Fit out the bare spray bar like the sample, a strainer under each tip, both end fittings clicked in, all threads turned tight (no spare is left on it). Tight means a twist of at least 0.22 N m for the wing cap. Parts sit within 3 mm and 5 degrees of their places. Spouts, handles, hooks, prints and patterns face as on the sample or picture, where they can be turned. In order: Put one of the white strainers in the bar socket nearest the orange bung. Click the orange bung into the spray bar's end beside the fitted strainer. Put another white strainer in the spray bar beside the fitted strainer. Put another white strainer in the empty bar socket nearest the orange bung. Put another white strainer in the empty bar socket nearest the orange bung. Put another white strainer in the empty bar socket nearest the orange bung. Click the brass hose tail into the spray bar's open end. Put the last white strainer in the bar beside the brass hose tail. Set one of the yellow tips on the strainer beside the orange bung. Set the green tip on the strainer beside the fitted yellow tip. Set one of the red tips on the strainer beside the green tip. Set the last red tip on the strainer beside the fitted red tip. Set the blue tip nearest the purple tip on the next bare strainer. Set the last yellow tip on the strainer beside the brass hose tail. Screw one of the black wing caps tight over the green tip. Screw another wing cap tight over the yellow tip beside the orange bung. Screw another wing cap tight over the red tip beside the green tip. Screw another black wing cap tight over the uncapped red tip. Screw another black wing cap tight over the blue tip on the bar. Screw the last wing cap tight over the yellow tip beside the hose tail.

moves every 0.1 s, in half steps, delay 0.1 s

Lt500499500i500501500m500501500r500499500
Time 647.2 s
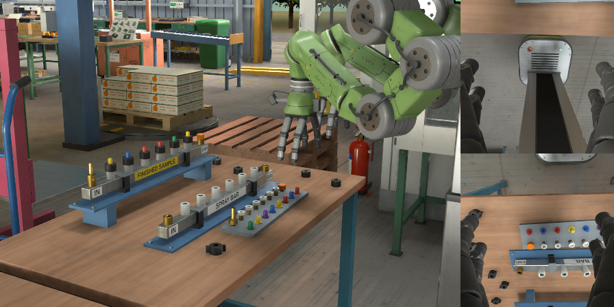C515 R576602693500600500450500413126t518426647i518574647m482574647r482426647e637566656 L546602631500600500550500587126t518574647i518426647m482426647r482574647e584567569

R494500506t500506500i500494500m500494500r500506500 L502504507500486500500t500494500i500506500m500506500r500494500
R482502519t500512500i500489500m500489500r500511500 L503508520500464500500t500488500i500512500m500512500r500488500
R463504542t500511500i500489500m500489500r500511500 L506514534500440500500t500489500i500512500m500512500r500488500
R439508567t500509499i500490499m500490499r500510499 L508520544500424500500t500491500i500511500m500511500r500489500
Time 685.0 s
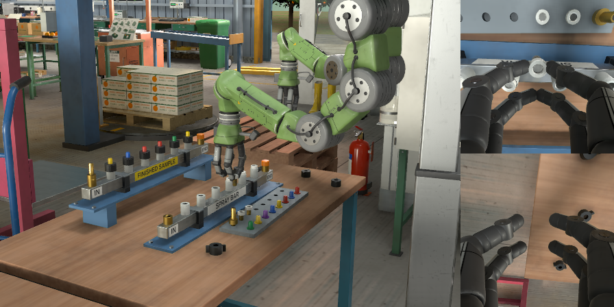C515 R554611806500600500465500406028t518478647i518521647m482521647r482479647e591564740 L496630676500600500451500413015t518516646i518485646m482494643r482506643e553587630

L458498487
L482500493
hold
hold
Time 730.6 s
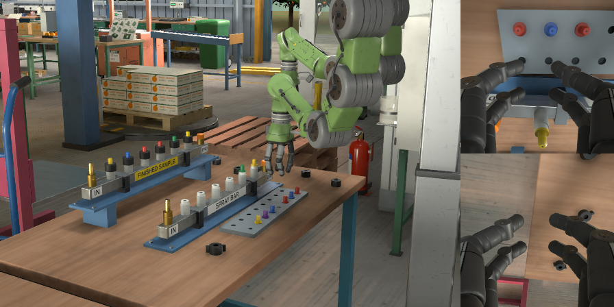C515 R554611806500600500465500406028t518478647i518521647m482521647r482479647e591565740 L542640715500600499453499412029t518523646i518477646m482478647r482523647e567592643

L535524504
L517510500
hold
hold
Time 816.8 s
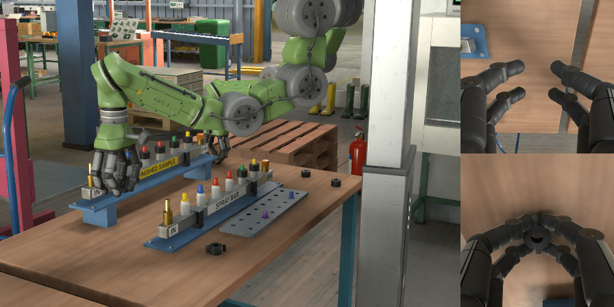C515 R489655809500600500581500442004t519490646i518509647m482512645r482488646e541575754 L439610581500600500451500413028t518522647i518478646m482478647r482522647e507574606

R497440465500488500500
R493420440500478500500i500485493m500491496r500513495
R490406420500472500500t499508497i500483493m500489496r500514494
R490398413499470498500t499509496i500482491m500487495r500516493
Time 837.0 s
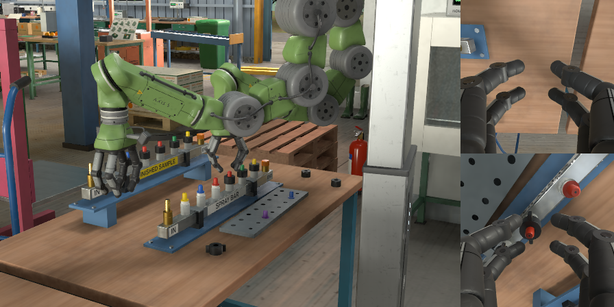C515 R499627684500600500405500468032t518476647i518523647m482524647r482476646e568590710 L439611581500600500451500413028t518522647i518478646m482478647r482522647e507574606

R474492462500406500500
R476492461498404501500
R477492462498404501500
R479494461500404503500
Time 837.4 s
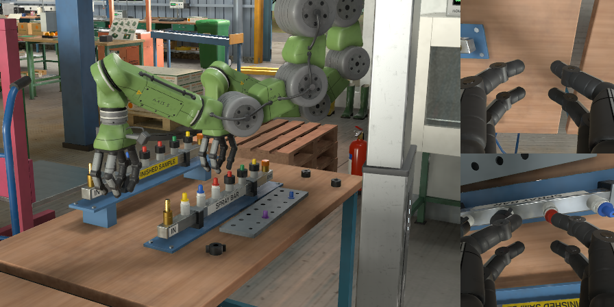C515 R493626676501600500447500415032t518476647i518524647m482524647r482476646e561586706 L439611581500600500451500413028t518522647i518478646m482478647r482522647e507574607

R477492462500406503500
R478492464498410501500
R481494467500420500500
R485496476500438500500
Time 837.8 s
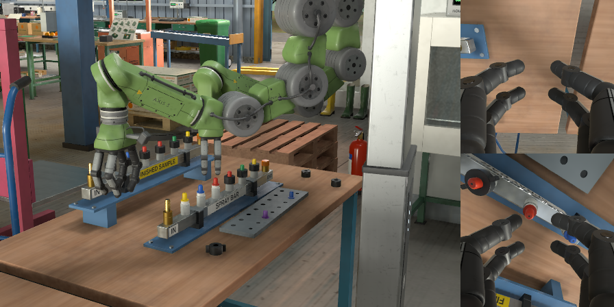C515 R487624667500600500518500402032t518476647i518524647m482524647r482476646e554581701 L439611581500600500451500413028t518522647i518478646m482478647r482522647e507574607

R493496488498468501500
hold
hold
hold
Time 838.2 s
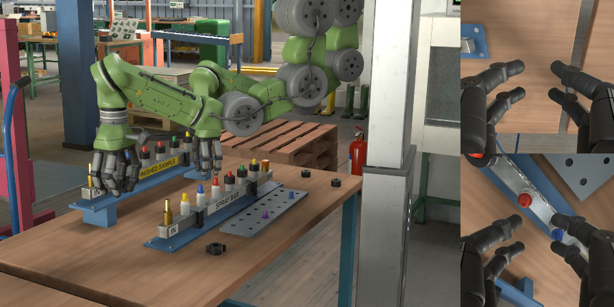C515 R486624665500600499532499405032t518476647i518524647m482524647r482476646e553580700 L439611581500600500451500413028t518522647i518478646m482478647r482522647e507574607

R504498502500500500500
B499501499
B496507497
R503500500 B491517494
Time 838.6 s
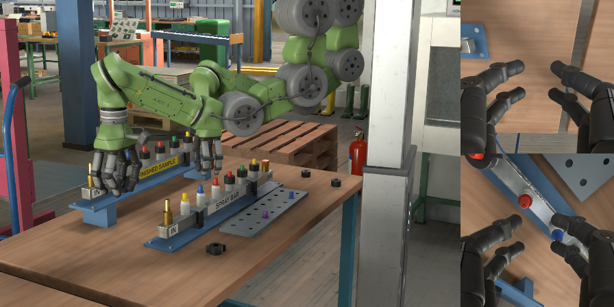C515 R486624665500600499532499405032t518476647i518524647m482524647r482476646e553580699 L439611581500600500450500413028t518522647i518478646m482478647r482522647e507574606

B486527490
B481536487
B477544484
B473551482
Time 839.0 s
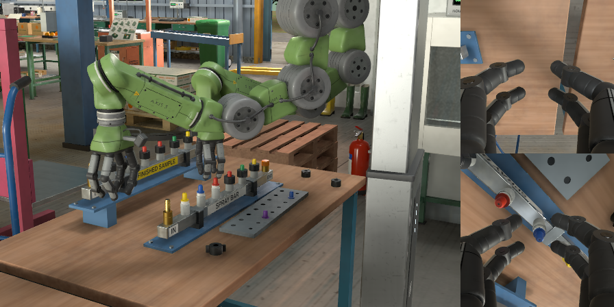C515 R489624653500600499528499404032t518476647i518524647m482524647r482476646e557580684 L439610570500600500447500415028t518522647i518478646m482478647r482522647e508574592

B471554480
B470556479
Re504488502 B470557479
Re504484502 Le498502501 B471557479
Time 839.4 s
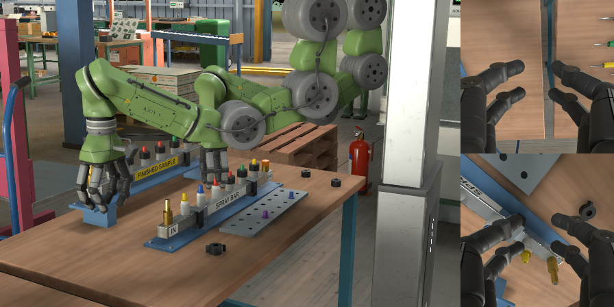C515 R491624634500600500523500403032t518476647i518524647m482524647r482476646e560580666 L437611554500600500443500418028t518522647i518478646m482478647r482522647e507574576

B473553481
B475548482
B478541485
B483533488
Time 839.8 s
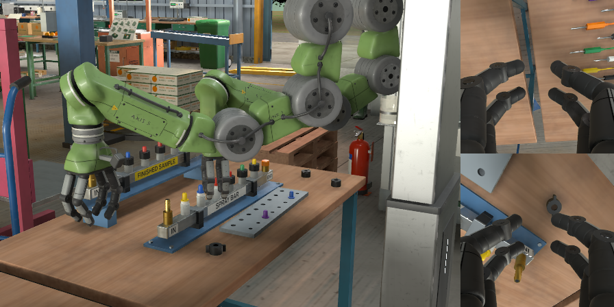C515 R493624614500600500518500402032t518476647i518524647m482524647r482476646e564578642 L434611537500600500438500421028t518522647i518478646m482478647r482522647e505574556

B488523491
B493513495
hold
hold
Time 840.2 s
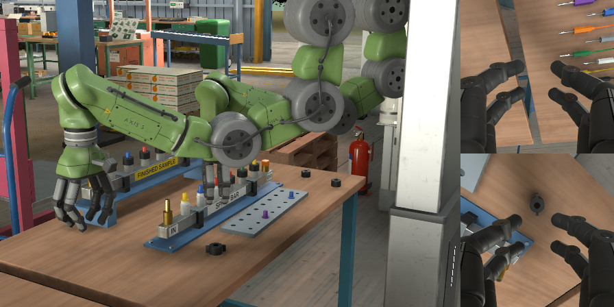C515 R493624607500600500516500401032t518476647i518524647m482524647r482476646e566578631 L433611531500600500437500423028t518522647i518478646m482478647r482522647e504574546

hold
hold
hold
R503510494
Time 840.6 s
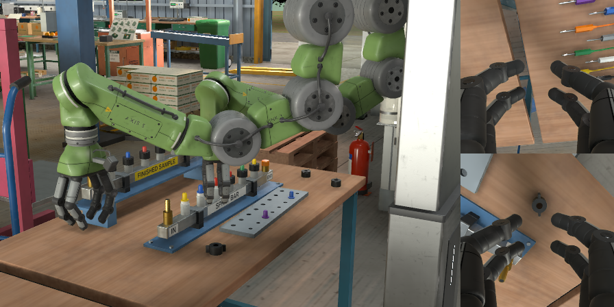C515 R493624608500600499516499401032t518476647i518524647m482524647r482476646e565578631 L433611532500600500437500423028t518522647i518478646m482478647r482522647e504574546

R503528497501500501500
R501554499
R501576499
R503588497500498500500
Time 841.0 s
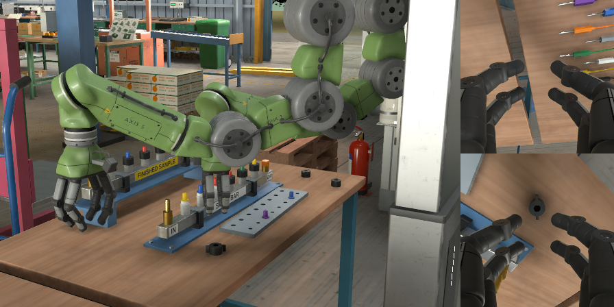C515 R493632607500600500516500401032t518476647i518524647m482524647r482476646e566580630 L433611531500600500437500423028t518522647i518478646m482478647r482522647e504574546

R503586494 L503498503
R503564494
R503540497
R503518500
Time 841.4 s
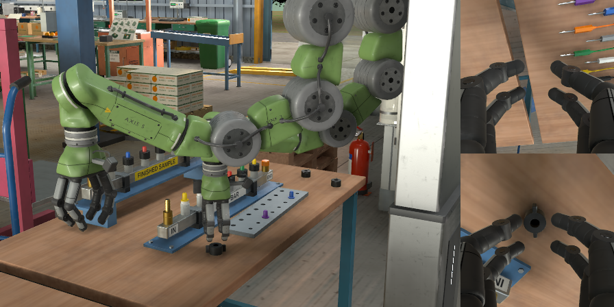C515 R493649606501600501517500401032t518476647i518524647m482524647r482476646e566586630 L433611532500600500437500423028t518522647i518478646m482478647r482522647e504574546

hold
hold
hold
hold
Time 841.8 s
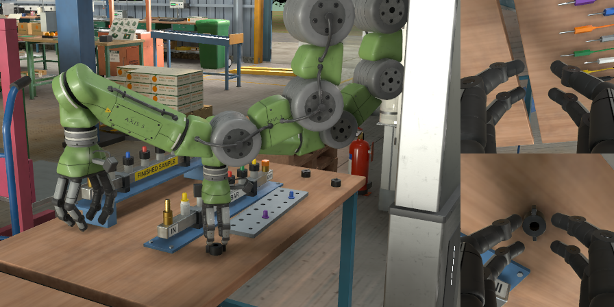C515 R493650606500600500517500401032t518476647i518524647m482524647r482476646e567586630 L433611532500600500437500423028t518522647i518478646m482478647r482522647e504574546

hold
R500514503t500505500i500495500m500495500r500504500e497514500
R500530506e497516500
R502534507t500505500i500495500m500495500r500504500
R502524504t500505500i500495500m500495500r500504500
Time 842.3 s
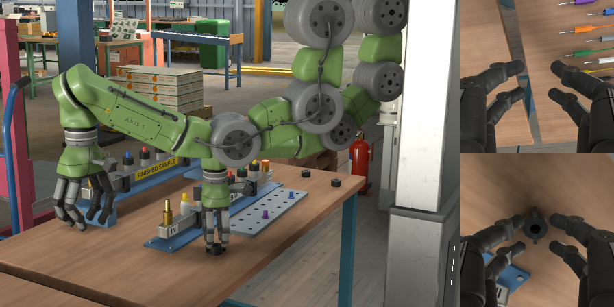C515 R493653606500600500517500401025t518480647i518521647m482521647r482478646e566589630 L433611532500600500437500423028t518522647i518478646m482478647r482522647e504574546

Rt500505500i500495500m500495500r500504500
R503502500t500505500i500495500m500495500r500504500
Rt500505500i500494500m500495500r500504500
R503500500t500501500i500494500m500498500r500504500
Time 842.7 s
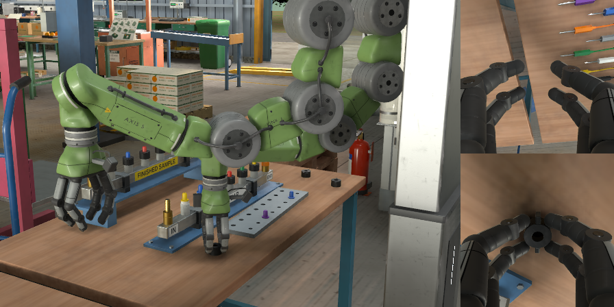C515 R493656607500600500517500401014t518485647i518515647m482516647r482483646e566589631 L433611532500600500437500423028t518522647i518478646m482478647r482522647e504574546

Ri500499500m500501500r500504501
Ri500500499r500504500
Rt500505498i500494497m500494498r500504498
Rt500509497i500487495m500487496r500509496
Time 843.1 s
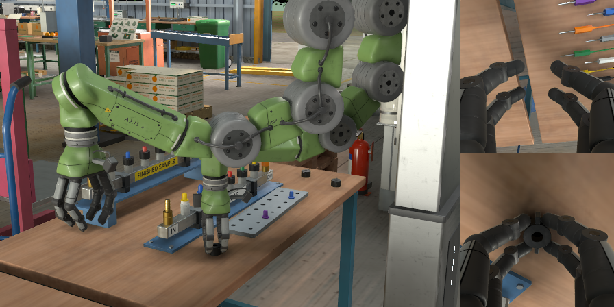C515 R493656607500600500517500401012t518486647i518513647m482516647r482486647e566589631 L433611532500600500437500423028t518522647i518478646m482478647r482522647e504574546

Rt500511495i500483493m500483493r500512494
Rt500508497i500487495m500488495r500510496
hold
Rm500490496r500509496
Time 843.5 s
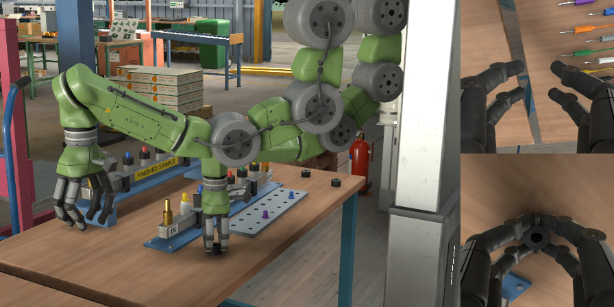C515 R493656607500600500517500401005t519489646i518510646m482511646r482487646e566589631 L433611532500600500437500423028t518522647i518478646m482478647r482522647e504574546

R503496500
R501490501
R502478507500496500500
R503466517500486500500
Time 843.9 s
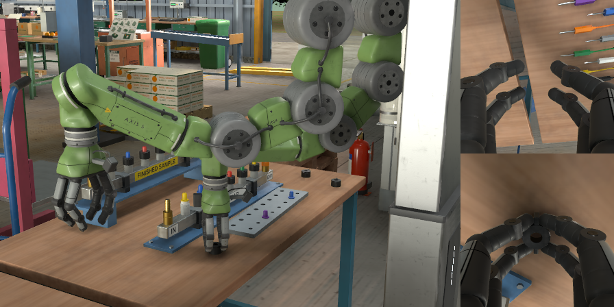C515 R493656607500600500517500401005t519489646i518510646m482511646r482487646e566589631 L433611532500600500437500423028t518522647i518478646m482478647r482522647e504574546

R501456545501456501500
R502450574500426500500
R501448589501410499500t500508497i500488495m500489496r500511496
R499448593501404499500t500509496i500486494m500487495r500513495
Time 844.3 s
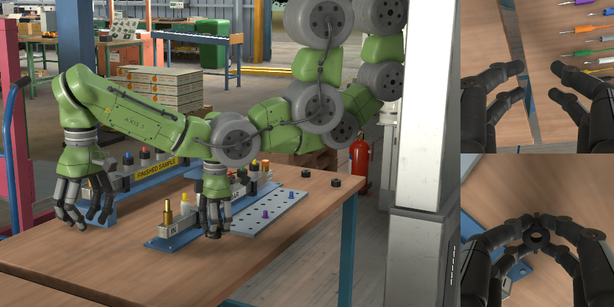C515 R493647615500600500545500411005t519489646i518510646m482511646r482487646e568587633 L433611532500600500437500423028t518522647i518478646m482478647r482522647e504574546

R501450595503404500500t499510496i500484493m500485494r500515494
R499450596503404500500
R499450593501404499500i500485493
R499450593501404499500
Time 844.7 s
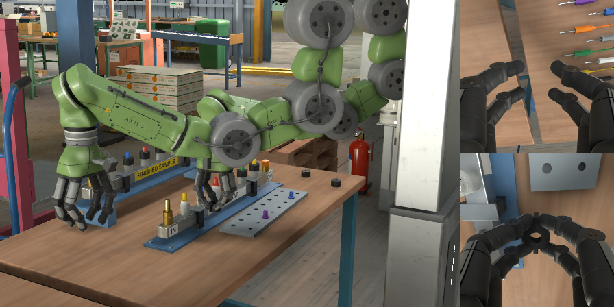C515 R492637635499600500592500460003t519489646i518509646m482510646r482487646e570582638 L433611532500600500437500423028t518522647i518478646m482478647r482522647e504574546

R501454595503404500500
R501462595503404500500
R501470595501404499500
R501480589501408499500e484462526 Le499502501
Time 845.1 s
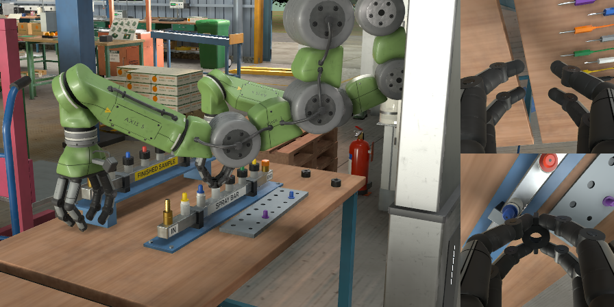C515 R492627655500600500596500527003t519489646i518509646m482510646r482487646e568575643 L433611532500600500437500423028t518522647i518478646m482478647r482522647e504574546

R500490572503426500500
R501496551501446501500
R503500525501472501500
R503500508501490501500
